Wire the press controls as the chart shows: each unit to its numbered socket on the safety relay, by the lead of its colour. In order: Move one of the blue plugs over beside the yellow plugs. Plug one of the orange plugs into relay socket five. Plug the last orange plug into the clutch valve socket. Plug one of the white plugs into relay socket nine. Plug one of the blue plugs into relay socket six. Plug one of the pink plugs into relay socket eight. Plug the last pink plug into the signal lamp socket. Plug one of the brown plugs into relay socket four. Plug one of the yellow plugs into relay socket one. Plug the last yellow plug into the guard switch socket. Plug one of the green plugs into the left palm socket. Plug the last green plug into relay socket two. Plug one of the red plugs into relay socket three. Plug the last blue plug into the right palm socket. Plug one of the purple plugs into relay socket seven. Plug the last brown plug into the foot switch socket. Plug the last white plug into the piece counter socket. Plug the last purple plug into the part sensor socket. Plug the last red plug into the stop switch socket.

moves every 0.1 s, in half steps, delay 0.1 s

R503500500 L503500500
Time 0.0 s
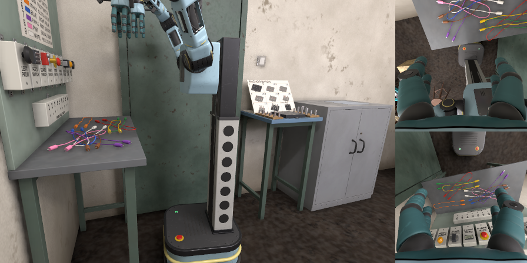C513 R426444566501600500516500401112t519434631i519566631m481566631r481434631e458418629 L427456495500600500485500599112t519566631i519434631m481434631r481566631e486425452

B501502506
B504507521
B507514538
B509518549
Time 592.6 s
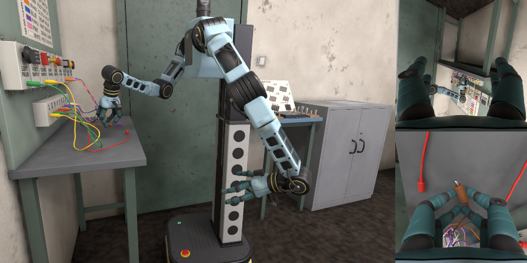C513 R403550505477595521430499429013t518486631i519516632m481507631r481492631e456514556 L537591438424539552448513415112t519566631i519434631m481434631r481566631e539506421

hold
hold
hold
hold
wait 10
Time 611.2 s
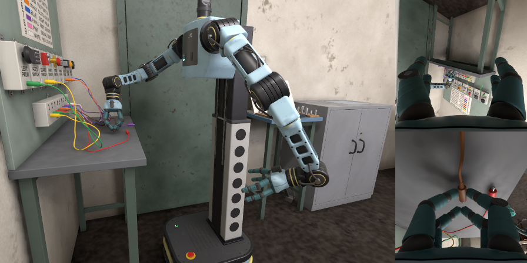C513 R402559521506595470598500520010t519489630i519515631m481507629r481494629e429492606 L552591443416539538463513408112t519566631i519434631m481434631r481566631e556506427

R478500496498584501500t500505498i500491497m500496498r500504498
R476500497498584501500t500504499i500493498m500498499r500502499
R476500500500584500500t500503499i500495499m500499500r500501500
R474502501499584498500t500502499m500500501r500499500
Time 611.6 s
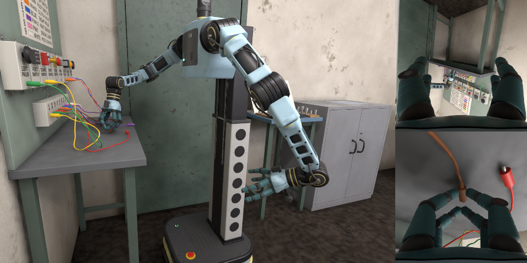C513 R396560520488595472593500462010t519489631i519515631m481507629r481494629e430495605 L552591443416539538463513408112t519566631i519434631m481434631r481566631e556506427

R475502503500584500500i500496499m500501501
R480502502498580501500t500501499i500497499m500501500r500498500
R482504503498572501500t500501500i500498499m500502500r500498501
R485508503498548501500m500501500r500499501
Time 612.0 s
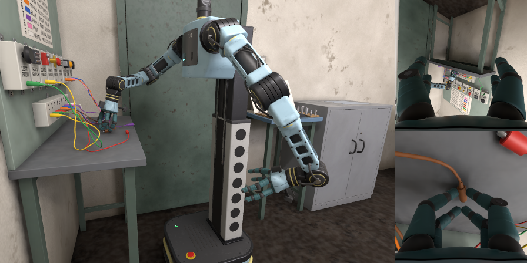C513 R392560520478595480567500426011t519488631i519515631m481508630r481492629e431497603 L552591443416539538463513408112t519566631i519434631m481434631r481566631e556506427

R490514502500524500500t500505499i500494498m500497499r500503499
R494510502t500505498i500495498m500498499r500503499
R497506502t500504498
Rt500503499i500496499
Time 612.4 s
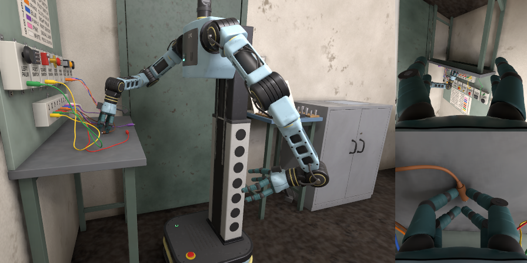C513 R390562520474595484550500413011t518488631i519515631m481507630r481493629e431500600 L552591443416539538463513408112t519566631i519434631m481434631r481566631e556506427

Rr500501500
Ri500495499
Rt500504499m500499500
Rt500503499i500496499
Rt500501500i500499500
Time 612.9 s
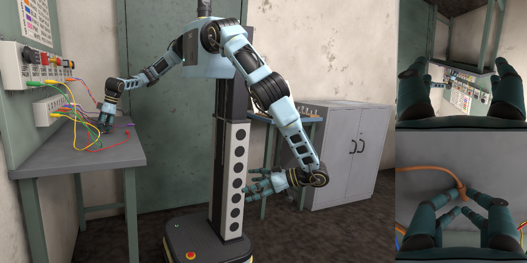C513 R390562521473595485549500413011t518489631i519516631m481508630r481493630e431500600 L553591443416539538463513408112t519566631i519434631m481434631r481566631e556506427

Rt500499500i500501500m500501500r500499500
Rt500496500i500503500m500503500r500496500
Rt500494500i500505500m500506500r500494500
R501500502t500488500i500511500m500513501r500487501
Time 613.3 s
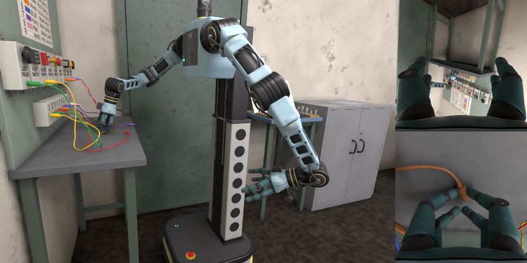C513 R390562521473595485550500413015t518486631i519518631m481509630r481491630e431500600 L552591443416539538463513408112t519566631i519434631m481434631r481566631e556506427

Rt500488500i500512500m500512501r500488501
Rt500489500i500509500m500510501r500490501
Ri500501500
Rt500498500i500495500
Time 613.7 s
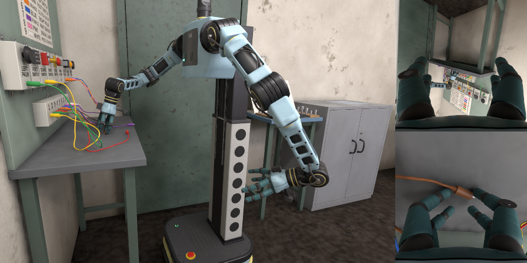C513 R390562521473595485550500413039t518474631i519528631m481521631r481479631e431500600 L552591443416539538463513408112t519566631i519434631m481434631r481566631e556506427

hold
Ri500496499m500497499r500503499
Rt500512497i500484495m500483494r500517494
Rt500521493i500473488m500471487r500529487
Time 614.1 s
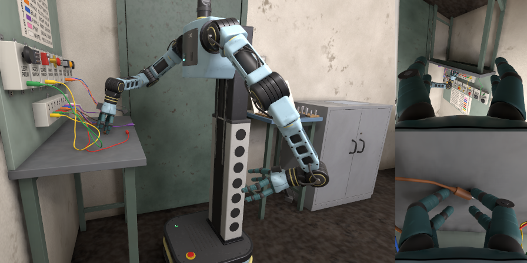C513 R390562521473595485550500413035t518473631i519523631m481521631r481479631e431500600 L552591443416539538463513408112t519566631i519434631m481434631r481566631e556506427

Rt500521493i500472488m500472487r500528487
Rt500511497i500486495m500485495r500515495
Rt500500502i500502503m500497501r500502501
Rt500493504i500512506m500506505r500494505
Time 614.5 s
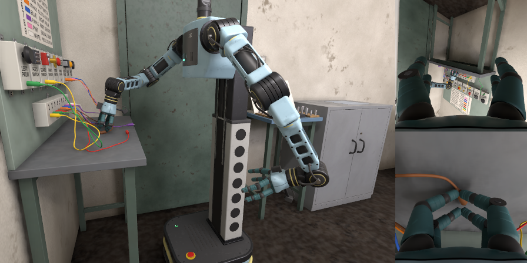C513 R390562521473595485550500413000t518489627i519505624m481506626r481494626e431500600 L552591443416539538463513408112t519566631i519434631m481434631r481566631e556506427

R500498500t500492503m500507503r500493503
R501486502500494503500i500511504m500506503r500494503
R504470502496488505500t500492502i500510502m500514502r500486502
R507462507493478507500t500495501
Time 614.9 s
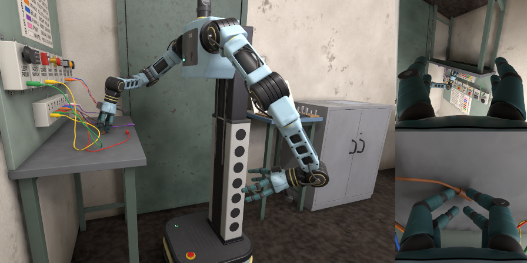C513 R390560520473595484551500414019t518481630i519516630m481512630r481488630e431499600 L552591443416539538463513408112t519566631i519434631m481434631r481566631e556506427

R510462510490466510500
R513468515485452513500
R515474518482440515500
R515476518480434517500
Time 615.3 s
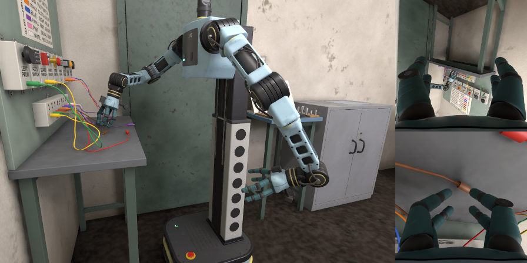C513 R391554522472591471570499428029t518477631i519522631m481523631r481477631e432495608 L552591443416539538463513408112t519566631i519434631m481434631r481566631e556506427

R514478520480434517500
R509484513485454513500
hold
hold
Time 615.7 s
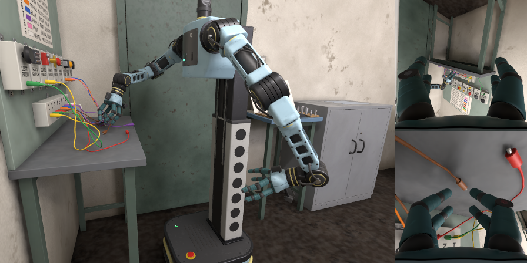C513 R394551524477585453590500456029t518477631i519522631m481523631r481477631e436489618 L552591443416539538463512408112t519566631i519434631m481434631r481566631e556506427

hold
hold
R501500502
Re513520498
Re522536497
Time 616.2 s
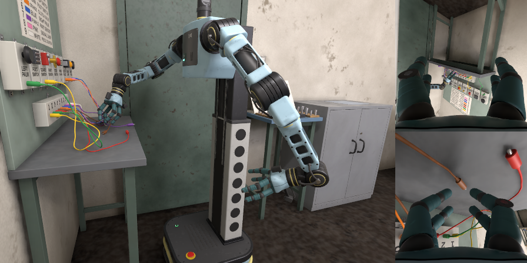C513 R394550524477585452590500457029t518477631i519522631m481523631r481477631e436488619 L552591443416539538463513408112t519566631i519434631m481434631r481566631e556506427

Re530548494
Re532552490
Re527544490
hold
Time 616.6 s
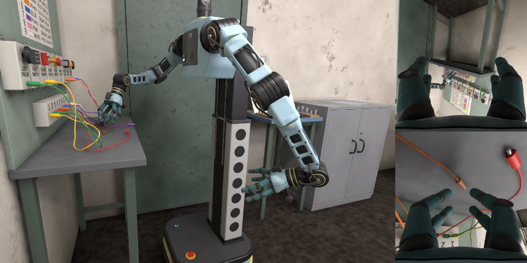C513 R394550524478585452590500457029t518477631i519522631m481523631r481477631e440495618 L552591443416539538464513408112t519566631i519434631m481434631r481566631e556506427

hold
hold
hold
R499508496491486501500
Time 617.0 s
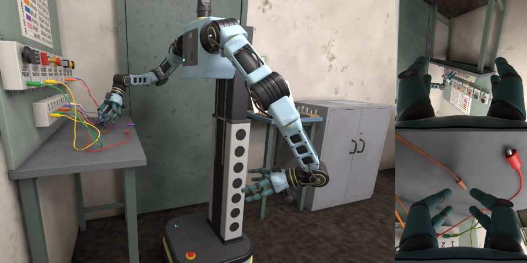C513 R394551524477585452590500457029t518477631i519522631m481523631r481477631e443499618 L552591443416539538463512408112t519566631i519434631m481434631r481566631e556506427

R497516492483472504500
R494522492477464506500
R493522493476464507500
R491522491475464506500
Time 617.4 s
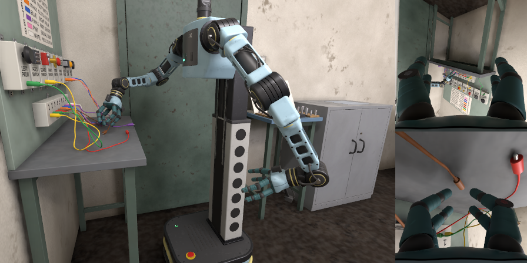C513 R393554522486578439597498475029t518477631i519522631m481523631r481477631e443498618 L552591443416539538463513408112t519566631i519434631m481434631r481566631e556506427

R491522491475466506500
R491522491477470506500
R493524493483476507500
R495524496491484504500
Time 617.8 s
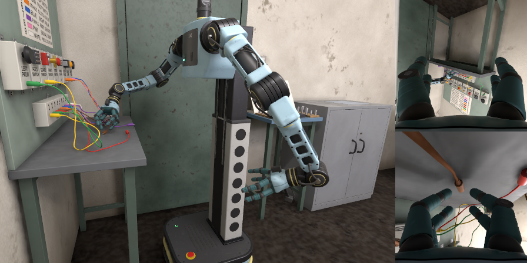C513 R392557520495569428600499493029t518477631i519522631m481523631r481477631e443500616 L552591443416539538463513408112t519566631i519434631m481434631r481566631e556506427

R500524500
R503516500
hold
R501504502
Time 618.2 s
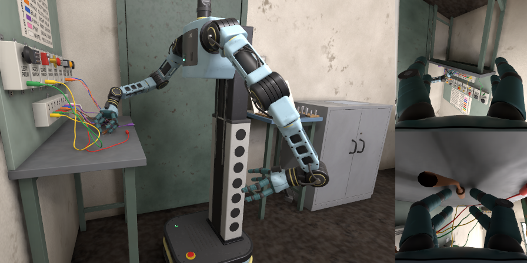C513 R392561520498567426600500498029t518477631i519522631m481523631r481477631e443503614 L552591443416539538463513408112t519566631i519434631m481434631r481566631e556506427

Ri500501501
hold
Rt500506500i500496501m500494500r500506500
R501502502t500512500i500489500m500488500r500512500
R500500500m500488500r500512500
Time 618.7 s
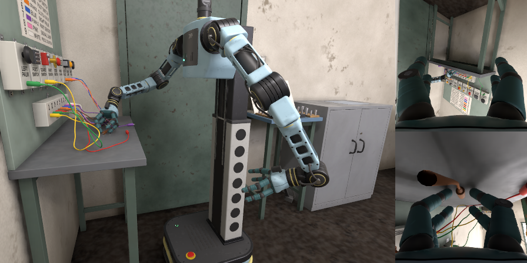C513 R392561520499567426600500498026t518479631i519521631m481521631r481479631e443503614 L553591443416539538463512408112t519566631i519434631m481434631r481566631e556506427

Rt500505498i500489497m500491497r500509497
R498502501t500515493i500474488m500476489r500523489
R498508501t500523487i500464477m500467478r500533478
R501512502i500466480m500472482r500528482
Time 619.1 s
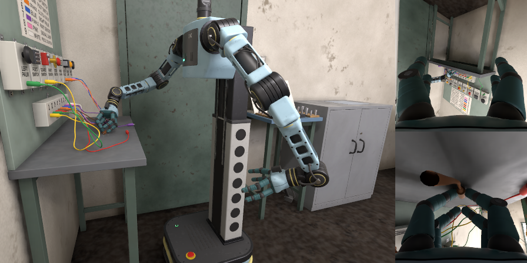C513 R392561520498567426600500498009t518488630i519513630m481505628r481494628e443503614 L552591443416539538463513408112t519566631i519434631m481434631r481566631e556506427

R501518502t501523488i500466478m500474482r500527482
R500520503t501523487i500464476m500473480r500528480
R500522503
hold
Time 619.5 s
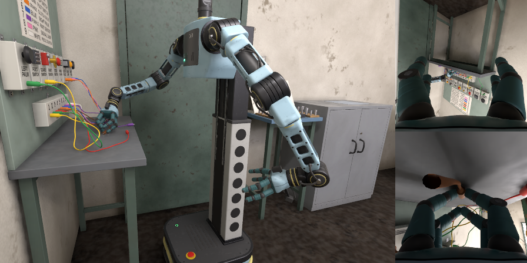C513 R392561520498567426600500498008t518488629i519512630m481505627r481495627e443504613 L553591443416539538463512408112t519566631i519434631m481434631r481566631e556506427

hold
R500520503
R500504503
R503484500
R516462488500502500500
R532444473501504502500
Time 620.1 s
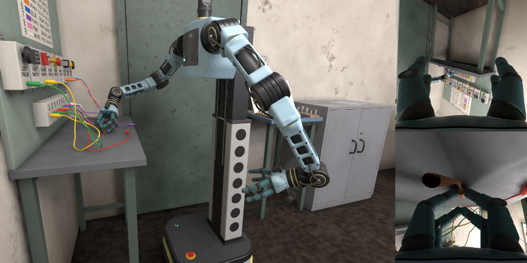C513 R392561520499568426600500498007t518489629i519512630m481505627r481495627e443503614 L553591443416539538463513408112t519566631i519434631m481434631r481566631e556506427

R552438459503504500500t500518491i500471483m500479487r500521487
R559438451503504500500t500513495i500479490m500487493r500513493
R560438446502504499500t500510497i500483493m500491496r500509496
R557438445502506499500t500510496m500490495
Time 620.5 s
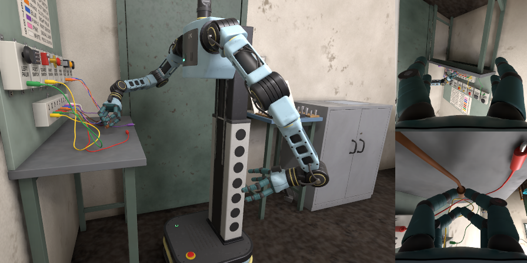C513 R399550514496569427600501495008t519488629i519512630m481505628r481495628e443500616 L553591443416539538463512408112t519566631i519434631m481434631r481566631e556506427

R550434443502506499500i500482492
R544430442500506500500
R542428441500506500500
R539426441500506500500
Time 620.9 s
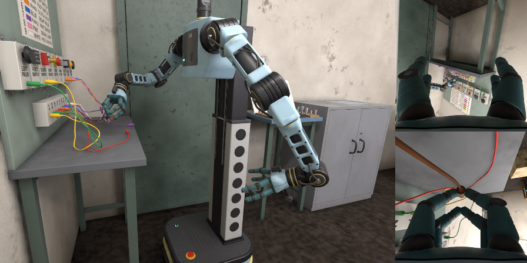C513 R408539503493570429600500491009t519488630i519513630m481505628r481494628e441501613 L552591443416539538463513408112t519566631i519434631m481434631r481566631e556506427

R535428439499506498500
R531430439497506500500
R524436444497508500500
R519444450498508501500
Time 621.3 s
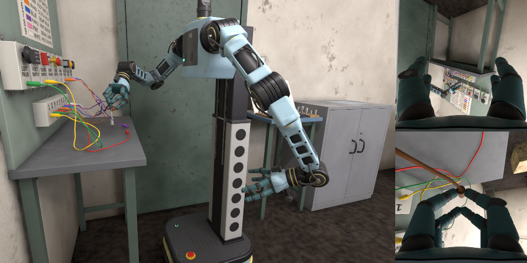C513 R414526493491570429599500487009t519488630i519512630m481505628r481494628e437504604 L552591443416539538463513408112t519566631i519434631m481434631r481566631e556506427

R515450452497510500500
R513454452496510501500t500513495i501481491m500488494r500512494
R510454451496510501500i501481491
R508454453497510502500t500515493i501477488m500484491r500516491
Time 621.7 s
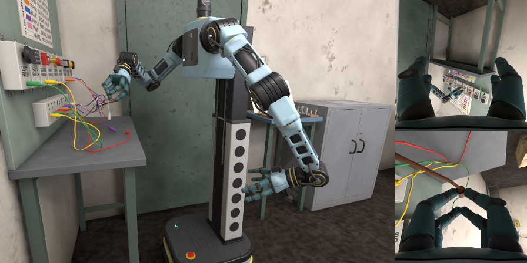C513 R417517483487569429598500481009t519487630i519512630m481505628r481494628e433505594 L552591443416539538463513408112t519566631i519434631m481434631r481566631e556506427

R508454453496510501500t500518491i501474486m500481489r500519489
R508456455496510501500t500520489i501472483m500479486r500522486
R508470470t500522488i501469481m500476484r500524484
R505484487t500524487i501466478m500473481r500527481
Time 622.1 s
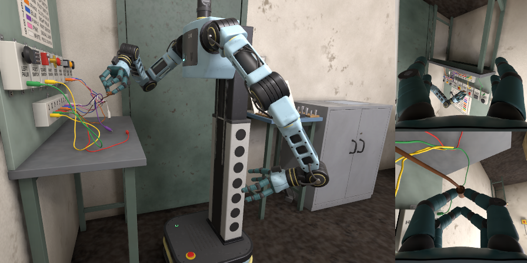C513 R418509475482567428597500476008t519488630i519512630m481505628r481495628e430505583 L552591443416539538463513408112t519566631i519434631m481434631r481566631e556506427

Rt500524486i501465476m500473480r500527480
Ri501465476
Ri501466476
hold
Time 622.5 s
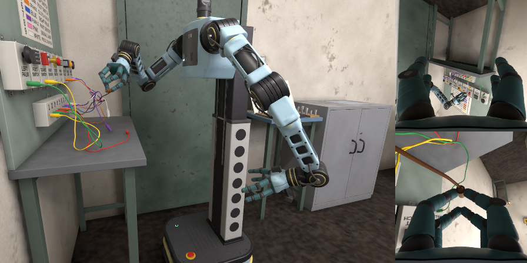C513 R418507473481567428597500474007t519488630i519511630m481505628r481495628e429504580 L552591443416539538463513408112t519566631i519434631m481434631r481566631e556506427

hold
Ri501465477m500472480r500527480
Ri501465477
Ri501465477
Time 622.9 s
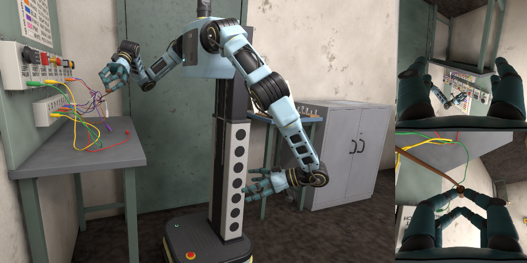C513 R418507473481567428597500474007t519488630i519511630m481505628r481495628e429505580 L552591443416539538463513408112t519566631i519434631m481434631r481566631e556506427

Ri501465476
hold
hold
hold
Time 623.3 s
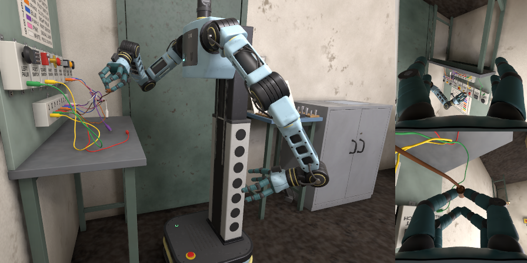C513 R418507473481567428597500474007t519488630i519511630m481505628r481495628e430505580 L552591443416539538463513408112t519566631i519434631m481434631r481566631e556506427

hold
hold
hold
hold
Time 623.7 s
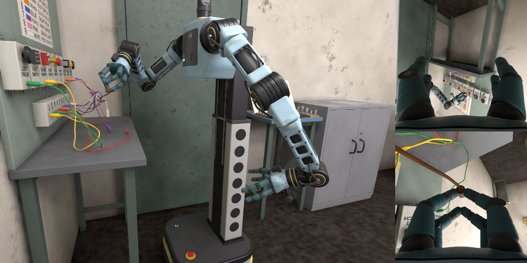C513 R418507473481567428597500474007t519488630i519511630m481505628r481495628e430505580 L552591443416539538463513408112t519566631i519434631m481434631r481566631e556506427

hold
Ri501465476
Ri501465476
Ri501465476
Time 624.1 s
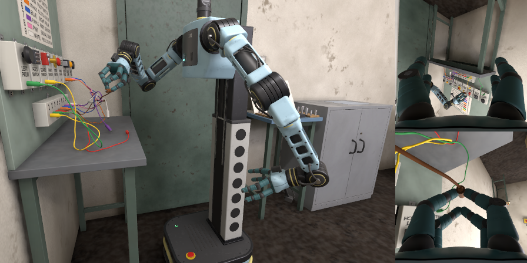C513 R418507473481567428597500474007t519488630i519511630m481505628r481495628e430505580 L552591443416539538463513408112t519566631i519434631m481434631r481566631e556506427

Ri501465476
Ri501465476
Ri501465476
Ri501465476
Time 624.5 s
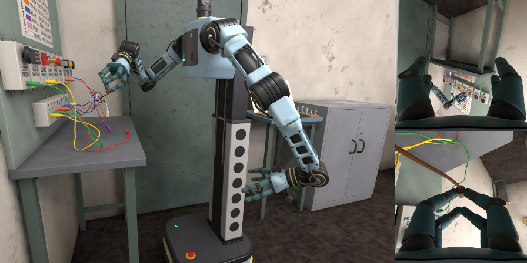C513 R418507473481567428597500474007t519488630i519511630m481505628r481495628e430505580 L552591443416539538463513408112t519566631i519434631m481434631r481566631e556506427

Ri501465476
Ri501465476
Ri501465476
Ri502465476
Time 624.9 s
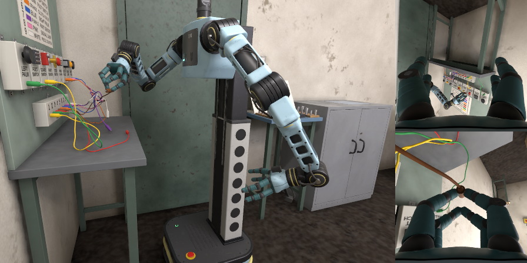C513 R418507473481567428597500474007t519488630i519511630m481505628r481495628e430505580 L552591443416539538463513408112t519566631i519434631m481434631r481566631e556506427

Ri502465476
Ri502465476
Ri502465476
Ri502465476
Ri502465476
Ri502465476
Ri502465476
Ri502465476
Ri502465476
Ri502465476
Ri502465476
Ri502465476
Ri502465476
R494494487500514500500i502465476
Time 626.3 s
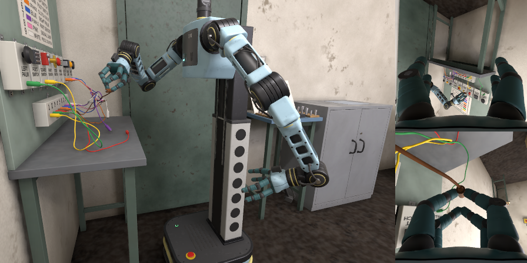C513 R418507473481567428597500474007t519488630i519511630m481505628r481495628e430505580 L552591443416539538463513408112t519566631i519434631m481434631r481566631e556506427

R482484464498534501500i502465476
R471478445497552502500i502465476
R465476437495560503500i502465476
R458478441495564503500i502465476
